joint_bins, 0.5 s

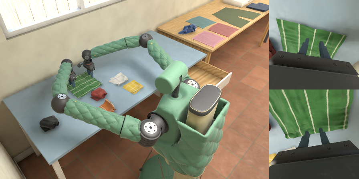R joints 110 20 -117 75 -67 77 -36, 928 -55 855, 0 0 -100, 99 -11 0, 34. L joints 105 27 -108 74 105 -82 -52, 948 135 857, 0 -1 -100, 99 -11 1, 36. Torso joints 460. Base. Camera -353 895 2031, 48 -58 -66, -78 -63 -1

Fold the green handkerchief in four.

123 128 126 130 124 123 130 79 123 128 127 129 124 133 129 82 128 128 128 128
